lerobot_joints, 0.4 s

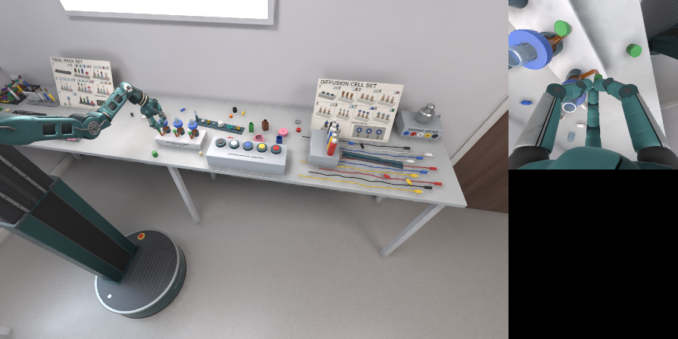R joints -89 42 51 -35 -72 -119, 153 549 131, 1 0 -100, -85 -53 -1, 3, tips 0 -10 152, 8 4 152, -9 5 153. Torso joints 835. Base. Camera 888 -295 986, -16 60 -79, 98 21 -3
{"j1.pos": -88.6, "j2.pos": 41.8, "j3.pos": 51.4, "j4.pos": -34.8, "j5.pos": -71.8, "j6.pos": -119.0, "grip.pos": 2, "thumb_x.pos": 0.0, "thumb_y.pos": -10.1, "thumb_z.pos": 152.3, "index_x.pos": 7.7, "index_y.pos": 4.5, "index_z.pos": 151.7, "middle_x.pos": -8.9, "middle_y.pos": 5.2, "middle_z.pos": 152.7, "t1.pos": 835.4, "forward.pos": 0.0, "left.pos": 0.0, "turn_left.pos": 0.0}

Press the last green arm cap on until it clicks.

{"j1.pos": -88.5, "j2.pos": 42.3, "j3.pos": 49.9, "j4.pos": -34.9, "j5.pos": -70.9, "j6.pos": -118.5, "grip.pos": 5, "thumb_x.pos": 0.0, "thumb_y.pos": -9.9, "thumb_z.pos": 153.0, "index_x.pos": 13.6, "index_y.pos": 7.4, "index_z.pos": 156.3, "middle_x.pos": -9.1, "middle_y.pos": 5.1, "middle_z.pos": 152.8, "t1.pos": 834.9, "forward.pos": 0.1, "left.pos": 0.0, "turn_left.pos": 0.0}
